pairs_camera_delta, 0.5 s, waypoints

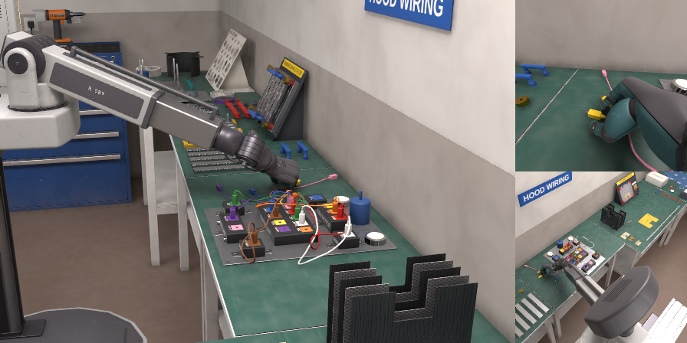R 79 28 1957, -6 51 86, 100 -3 9, 8, tips 16 28 122, 15 67 123, 7 36 87, -9 32 78, -18 32 70. Base. Camera 678, 0 -95 -33

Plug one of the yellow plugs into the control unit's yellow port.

position x=+2 y=-1 z=+0 rotation rx=-0.1 ry=+0.0 rz=-0.1 grip=-8 thumb thumb_x=-1 thumb_y=+8 thumb_z=+0 index index_x=+1 index_y=-3 index_z=-1 middle middle_x=+0 middle_y=+0 middle_z=+0 ring ring_x=+0 ring_y=+0 ring_z=+0 little little_x=+1 little_y=+0 little_z=+0 | base forward=+0 left=+0 turn_left=+0.0
